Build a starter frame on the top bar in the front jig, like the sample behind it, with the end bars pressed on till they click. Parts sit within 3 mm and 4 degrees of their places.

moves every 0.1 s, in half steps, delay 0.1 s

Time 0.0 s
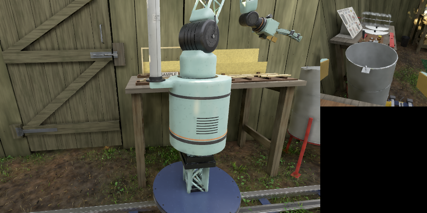C518 R714487562591537518518504402176e605345519

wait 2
B500498503
B500496506
B500494509
B500492511
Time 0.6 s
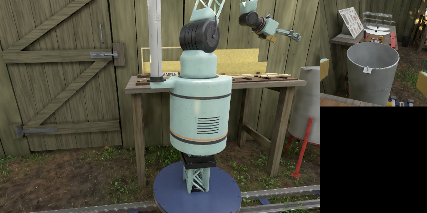C518 R713487564591537519519504402176e605345520

B500490514
B499488517
B499485519
B499483522
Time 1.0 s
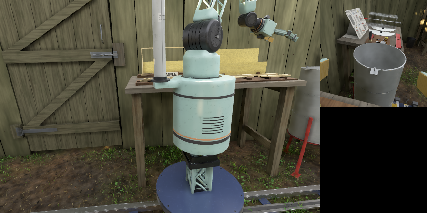C518 R713487571590537523523504403176e607345523

B499480525
B498478528
B497476530
B497473533
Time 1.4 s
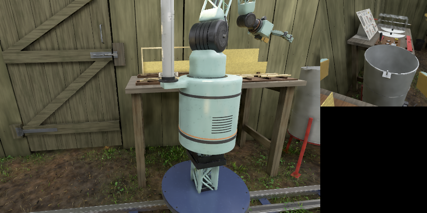C518 R713487584588537529530503405176e610345527

B496470535
B494467537
B493465539
B491462542
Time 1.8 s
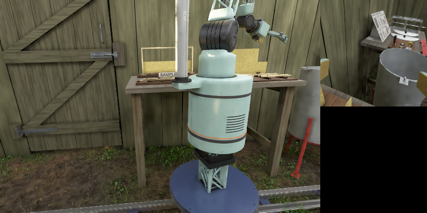C518 R712487600585537538540503408176e615345533

B489459544
B487456546
B485454547
B482452550
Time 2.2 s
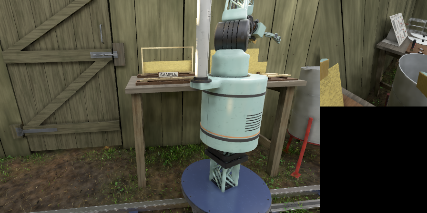C518 R711487619579537549551503414176e623345540

B479449551
B476447553
B473445554
B470444556
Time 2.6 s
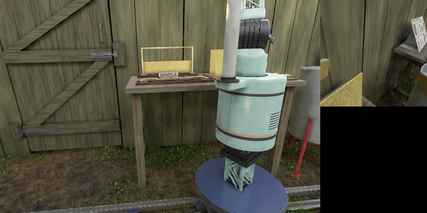C518 R710487637571537560563503423176e634345547

B466443557
B462443558
B458442559
B455442560
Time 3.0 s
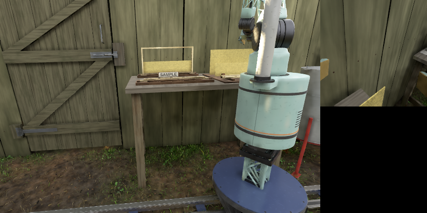C518 R708487653560537571575503434176e647345552

B451443560
B448444561
B444445562
B441447562
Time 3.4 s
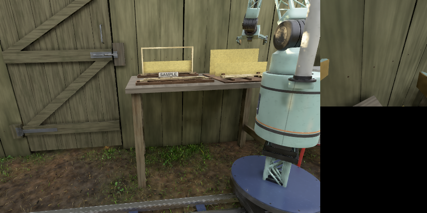C518 R705487665547537580586503449176e663345555

B438450562
B436453562
B434456562
B432459562
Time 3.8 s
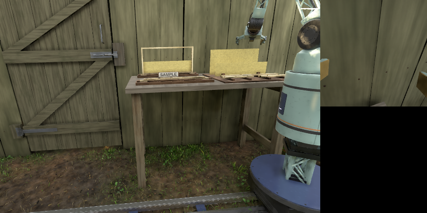C518 R703487670531537587594503465176e681345556

B431462562
B431465562
B430469561
B430474560
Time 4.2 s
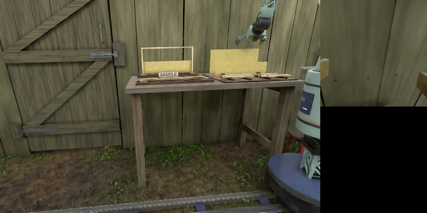C518 R700487670515537592598503482176e699345554

B431477559
B432480558
B433484557
B435488556
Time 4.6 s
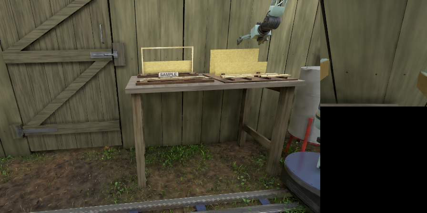C518 R697487663499537593600503499176e717345549

B438491555
B440493554
B443495552
B446498550
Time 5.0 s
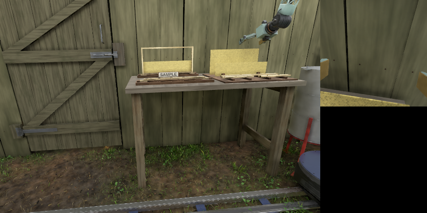C518 R695487652484537592599503515176e733345543

B449501549
B452502547
B456503545
B459505542
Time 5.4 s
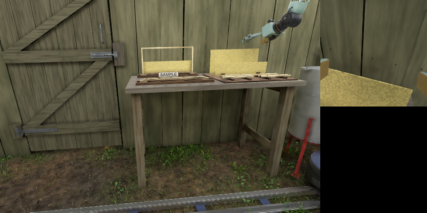C518 R693487638472537588596503529176e746345536

B462506541
B465506538
B468506536
B471507534
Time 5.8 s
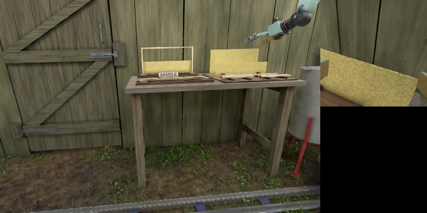C518 R691487624462537585592503540176e756345529

B474507532
B477507529
B480506526
B483506523
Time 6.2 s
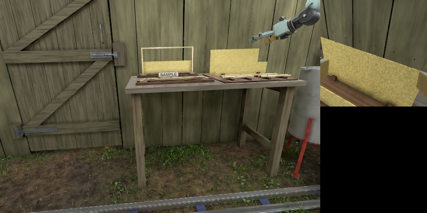C518 R690487612454537581588503548176e764345523

B485506521
B487505518
B489504516
B491503513
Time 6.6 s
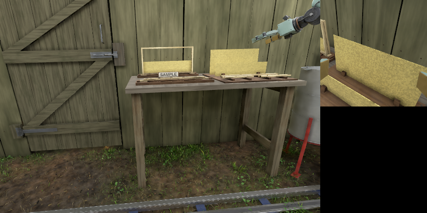C518 R689487603449537578584504553176e768345519

B493503510
B495502507
hold
hold
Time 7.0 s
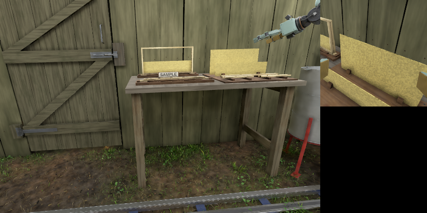C518 R689487599447537576583504556176e771345517

hold
hold
hold
R507506493497502500460
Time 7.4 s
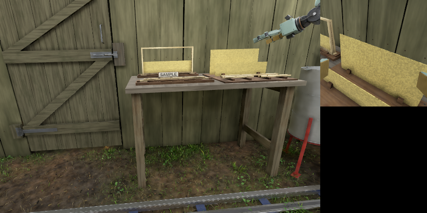C518 R689487599447537576583504556176e771345517

R514512486492504500460
R519518477482510502460
R523522475469518504460
R528524471459526508460
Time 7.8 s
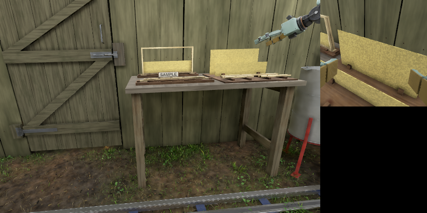C518 R692490596450543575585510551142e772344515

R532526470454530511460
R529528467451530514460
R528526468451530514460
R528526471451530514460
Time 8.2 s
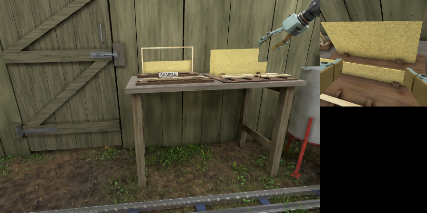C518 R698495589460562568592531526125e780339510

R526526473449530515460
R525524474451530517460
R526524473451530517462
R525526474452530518500
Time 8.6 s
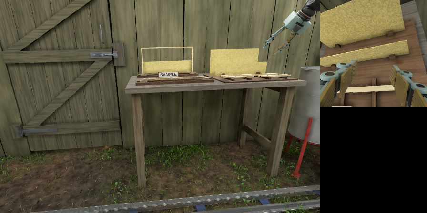C518 R703500583465578553588546491067e788336509

R523526475454532519500
R523526473454532519500
R523526475455532518500
R523530475455532518500
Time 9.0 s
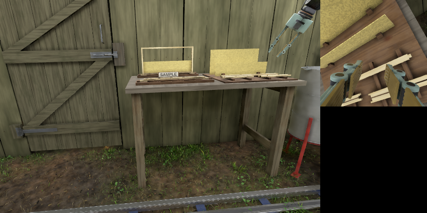C518 R708505577463586534575549456051e794334512

R523532475454532519500
R523532475455532521500
R522530477457534519500
R521532475457534519500
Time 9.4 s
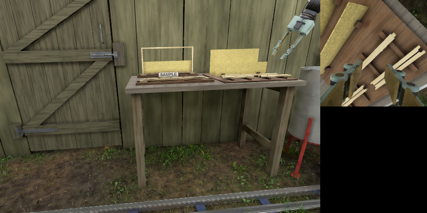C518 R712510572456588516553540426051e797335519

R521532475458534518500
R519532477458536518500
R516530477458536518500
R515530478461532515500
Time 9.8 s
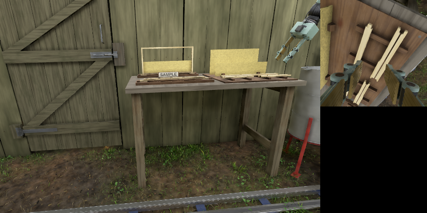C518 R716516568446584503526521406051e796337528

R512530481466528512500
R508532483478516506500
R505534486489506500500
R500528489494498497500
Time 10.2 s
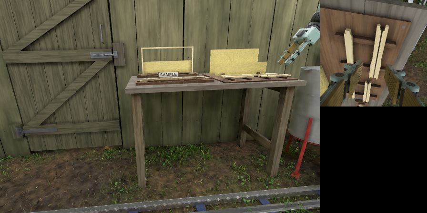C518 R718523564440580497509502400051e793342538

R498520493
R499512499
R501504499499500499500
hold
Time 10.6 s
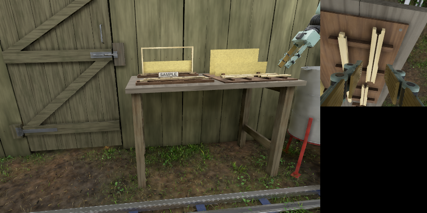C518 R717526563441580495509500400051e790345542

hold
R493514499501500499496
R484528499
R473544499
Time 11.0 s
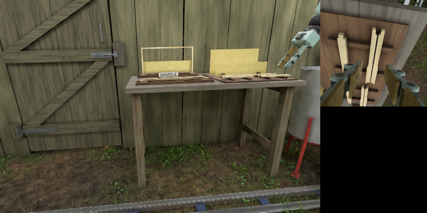C518 R717528563442581495509500400048e789345542

R469550498
R466552495
R469544498
R476532499
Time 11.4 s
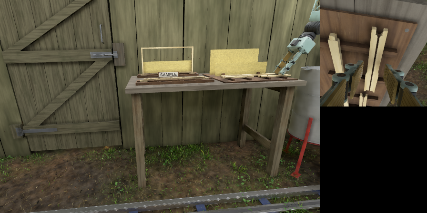C518 R710538562442581494509500400047e778353548

R482522499
R491512497
hold
hold
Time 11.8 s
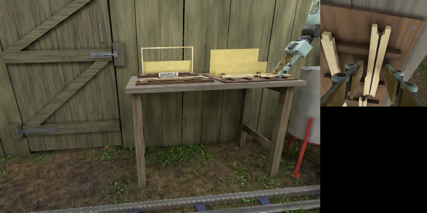C518 R707543562442581495509500400047e772358551

hold
R500500500500498500460
R500500500500498500460
R501500501500500500460
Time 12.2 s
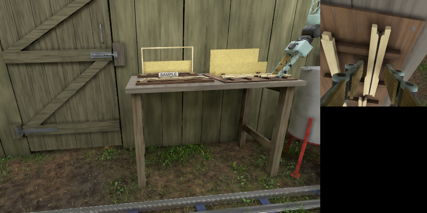C518 R707542562442581494510500401045e772358551

R500500500500500500461
hold
hold
hold
hold
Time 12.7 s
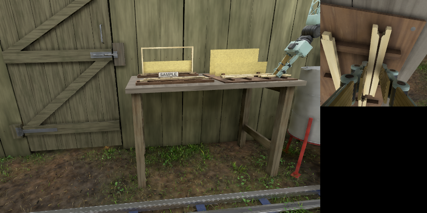C518 R707542562442581494510500401026e772358551

R500480500
R496462499
R476448491501498501500
R446450481504492501500
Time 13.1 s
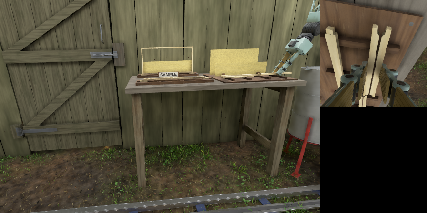C518 R707537562442581494510500400026e775355548

R419454472513480504500
R403460468521468507500
R396468464529460511500
R394470463531454513500
